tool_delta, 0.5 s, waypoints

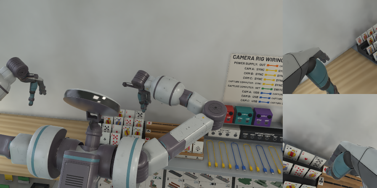R 53 911 1677, 5 99 -10, 34 7 94, 2, tips 21 42 153, 24 75 155, 9 54 93. L -563 812 1586, 0 100 0, -20 0 -98, 119, tips 21 14 152, 30 -130 154, 6 -130 154. Camera 1117, 2 44 90, 100 -4 0

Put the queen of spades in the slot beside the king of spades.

R640505491496501501499t500500500i500500500m500500499 L500500500500500500500
